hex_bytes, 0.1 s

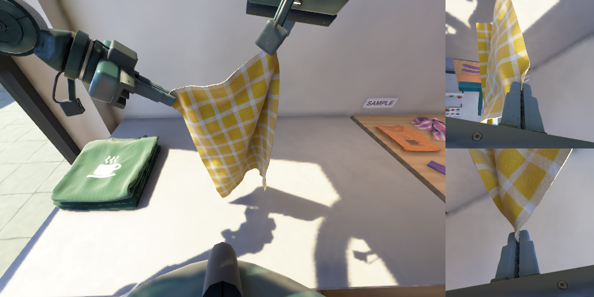R 96 48 357, 8 60 79, -98 -11 19, 2. L -112 152 328, 70 62 36, -30 -20 93, 2. Base. Head 0 41. Camera 1338, 0 66 75, 100 0 0

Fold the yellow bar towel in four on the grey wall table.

8127F0806867881858F8C7F37FD7E57F283581FFFF800800800800800
